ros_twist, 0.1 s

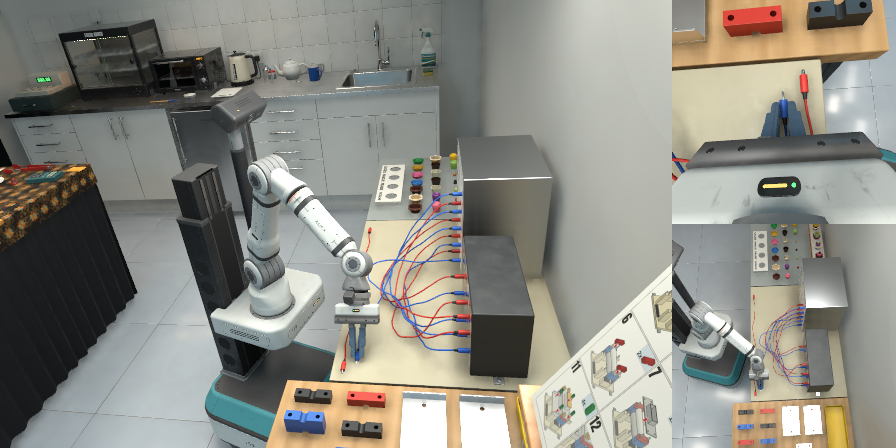R 540 -267 17, 18 -54 -82, -95 -32 0, 11. Base. Camera 998 -1059 909, -45 75 -49, 88 46 -11

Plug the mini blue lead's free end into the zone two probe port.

twist: {linear: {x: 0.024, y: 0.031, z: 0.088}, angular: {x: 0.00, y: 0.00, z: 0.22}}
gripper: {position: 0.000}
cmd_vel: {linear: {x: 0.000, y: 0.000}, angular: {z: 0.00}}
